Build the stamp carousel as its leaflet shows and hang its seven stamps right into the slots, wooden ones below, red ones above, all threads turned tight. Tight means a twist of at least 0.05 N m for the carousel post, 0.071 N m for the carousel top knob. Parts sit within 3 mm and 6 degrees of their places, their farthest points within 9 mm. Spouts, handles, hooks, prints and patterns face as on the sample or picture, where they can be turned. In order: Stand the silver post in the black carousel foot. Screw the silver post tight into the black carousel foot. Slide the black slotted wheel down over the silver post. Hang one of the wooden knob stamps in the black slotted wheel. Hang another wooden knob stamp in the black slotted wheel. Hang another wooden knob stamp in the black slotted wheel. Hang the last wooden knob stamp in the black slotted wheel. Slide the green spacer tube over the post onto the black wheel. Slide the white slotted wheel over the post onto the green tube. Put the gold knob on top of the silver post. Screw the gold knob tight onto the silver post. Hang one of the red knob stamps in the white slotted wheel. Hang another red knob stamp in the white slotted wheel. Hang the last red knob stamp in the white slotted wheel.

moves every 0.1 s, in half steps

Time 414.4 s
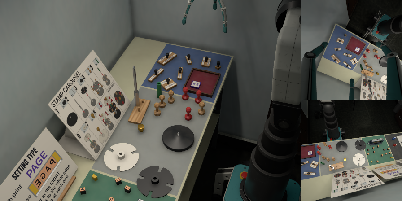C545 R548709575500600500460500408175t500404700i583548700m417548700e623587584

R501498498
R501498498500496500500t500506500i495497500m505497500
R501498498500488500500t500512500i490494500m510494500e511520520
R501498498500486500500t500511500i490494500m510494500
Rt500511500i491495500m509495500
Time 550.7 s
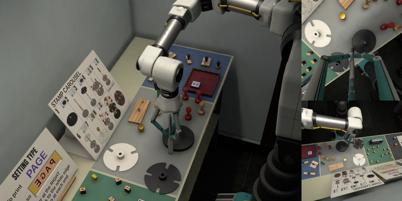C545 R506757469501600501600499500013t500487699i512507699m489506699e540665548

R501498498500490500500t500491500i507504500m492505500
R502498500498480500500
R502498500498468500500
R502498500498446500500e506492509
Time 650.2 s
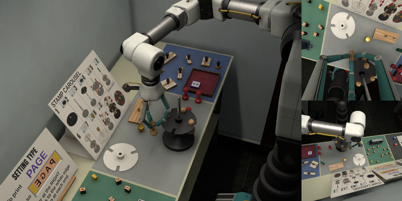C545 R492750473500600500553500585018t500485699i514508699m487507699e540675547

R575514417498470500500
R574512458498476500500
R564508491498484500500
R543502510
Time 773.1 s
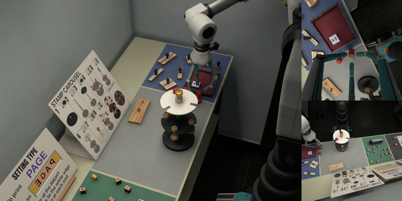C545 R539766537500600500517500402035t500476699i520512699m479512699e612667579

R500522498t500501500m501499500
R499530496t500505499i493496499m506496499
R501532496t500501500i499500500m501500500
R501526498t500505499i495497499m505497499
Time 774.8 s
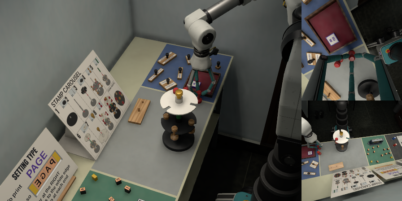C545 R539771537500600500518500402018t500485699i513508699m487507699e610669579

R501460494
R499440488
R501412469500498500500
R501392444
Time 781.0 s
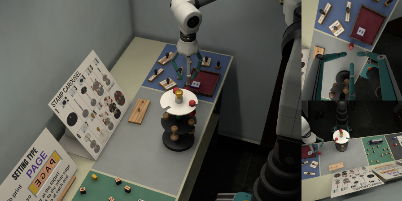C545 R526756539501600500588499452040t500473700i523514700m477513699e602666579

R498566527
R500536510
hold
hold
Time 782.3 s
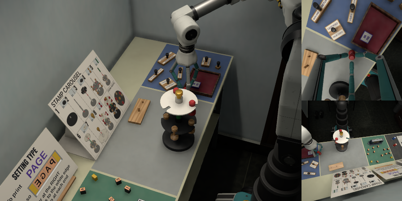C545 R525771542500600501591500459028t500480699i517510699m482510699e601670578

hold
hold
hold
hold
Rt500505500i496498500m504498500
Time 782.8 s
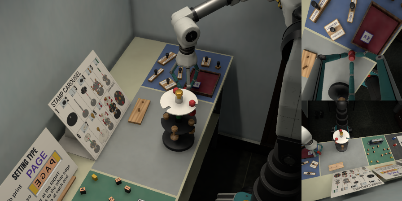C545 R525772542500600501591500459030t500479699i519511699m481511699e601671578

R499498496500498500500t500511500i491495500m509495500
Rt500503499i496498499m504498499
Rt500506498i491495497m509495497
R501498498t500510496i487492495m513492495
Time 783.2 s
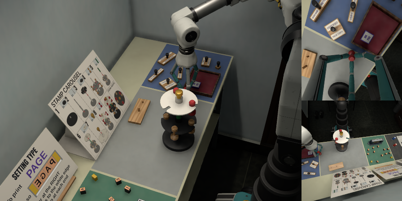C545 R525772542500600501591500460019t500485699i514508699m486508699e601671578

R501496498
R501488498t500509497
R501478498500502500500
R497456495
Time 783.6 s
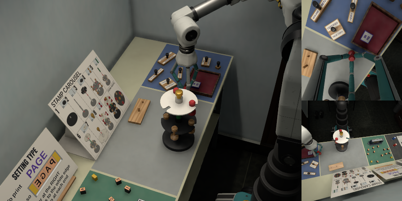C545 R525770542500600500591500459018t500485699i514508699m486508699e601670578

R489436490500500500500
R467416473500496500500
R444404453500492500500
R421404432500486500500e411474488
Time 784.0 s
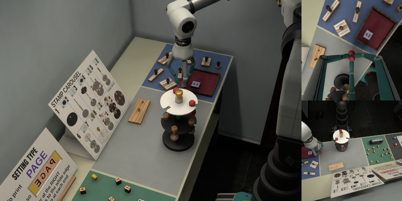C545 R520758538500600500592500461018t500485699i514508699m486508699e598668578

R406410421500480500500
R400420412500474500500
R398428405500468500500
R398434398500464500500
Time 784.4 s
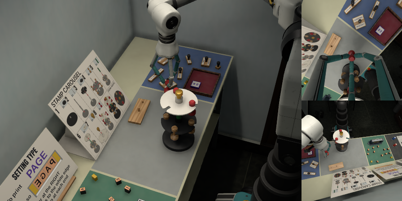C545 R506747527500600500596500472018t500485699i514508699m486508699e580664574

R402440389500458500500
R407444382500454500500
R418448375500448500500e379478432
R430452366500442502500
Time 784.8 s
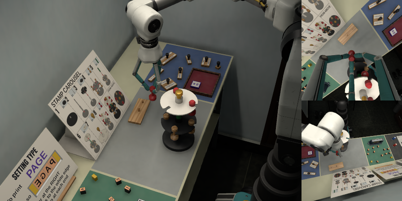C545 R491738509501600500600499496018t500485699i514508699m486508699e559662565

R445456361500436502500
R468460353500432502500
R492462352500430500500
R525468359500430500500
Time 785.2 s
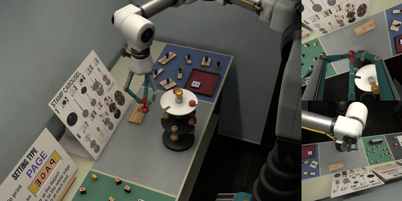C545 R485731484500600501593499536018t500485699i514508699m486508699e544658552

R550474378500434500500
R564480415498450500500
R567486452498466500500
R556490483498480500500
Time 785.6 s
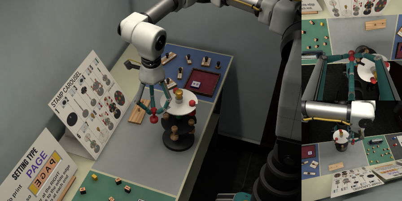C545 R494729471500600501581500559018t500485699i514508699m486508699e539657547

R539494499
hold
hold
hold
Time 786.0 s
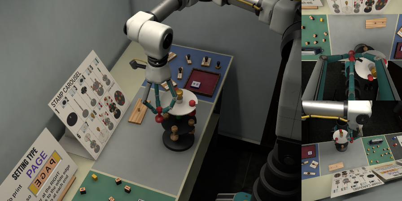C545 R497728472500600500579500562018t500485699i514508699m486508699e540657549

R501500498501500498500
hold
R501498498
hold
hold
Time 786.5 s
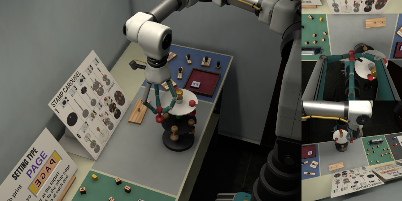C545 R498728472501600500579499562018t500485699i514508699m486508699e540657549

R506498501
R512498506
R520498514500500502500
R527498520
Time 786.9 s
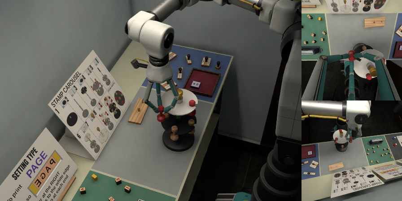C545 R499728473500600501579500562018t500485699i514508699m486508699e541657550

R532500521
R532502521
R529506518
R524508513
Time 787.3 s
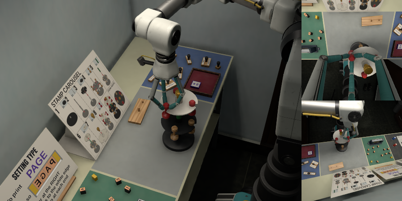C545 R504729477500600500579500562018t500485699i514508699m486508699e546657554

R516508507
R509506502t500508498m513493495
hold
hold
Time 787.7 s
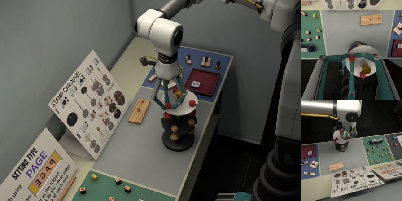C545 R505730478500600500579500562018t500485699i514507699m486508699e547658556

hold
hold
R500500498500502500500t500504499i494497498m506496498
Rt500500499i500500501m500500501
Rt500499500i501500500m499501500
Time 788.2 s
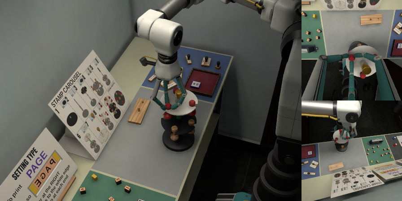C545 R505730478500600500579500561019t500484699i514508699m486508699e547658556

R501498498t500499500i501501500m499501500
Rt500498500i502501499m499501499
R501496498t500497500i502501500m498501500
R501492498t500491500i507504500m493504500
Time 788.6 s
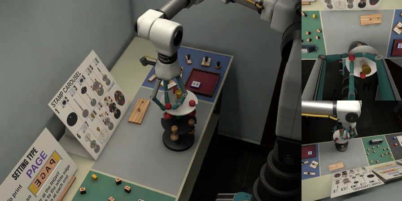C545 R505730478500600500579500561026t500481699i517509699m483509699e547658556

R501482496t500486500i512507500m488507500
R503466495t500487500i511507500m489507500e502478501
R504446493
R507422488
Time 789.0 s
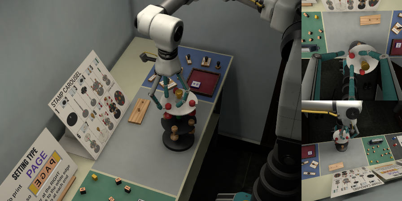C545 R505725478500600500579500561054t500466699i529517699m471517699e547656555

R512404483
R515396478500498500500
R517400476
R513418478
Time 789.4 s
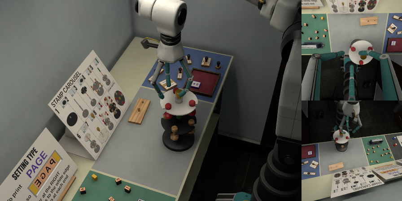C545 R507712475500600500579500562055t500466699i529517699m471517699e546648554

R510440483
R508464490
hold
hold
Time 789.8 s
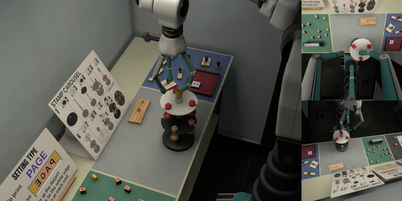C545 R508704474500600500579500562055t500466699i529517699m471517699e545644553

hold
hold
hold
hold
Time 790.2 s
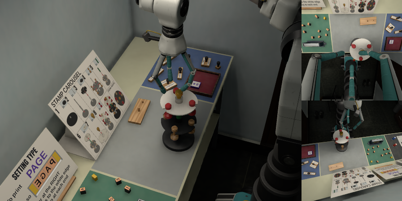C545 R509704474500600500579500562055t500466699i529517699m471517699e545644553

hold
hold
hold
hold
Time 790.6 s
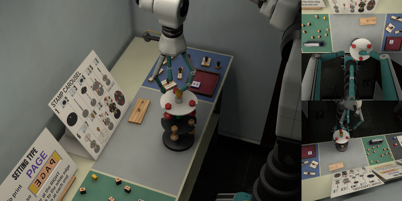C545 R509704474500600500579500562055t500466699i529517699m471517699e545644553

done
